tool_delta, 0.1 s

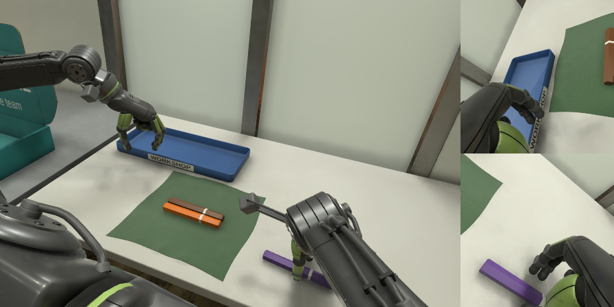R 163 476 404, 0 100 1, 46 -1 89, 37, tips 15 20 125, 24 73 125, 7 73 125, -10 40 66, -22 39 60. L -192 407 685, 0 100 0, -96 0 -27, 47, tips 15 -16 124, 24 -77 125, 6 -78 125, -10 -40 66, -22 -40 59. Base. Camera 499, 3 52 85, 100 -6 0

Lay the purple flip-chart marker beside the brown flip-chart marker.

R500500510500500500491t500505500i500495500m500495500r500500500l500500499 L500500500t500501500i500499499m500500500r500500499l500500499 B500500500
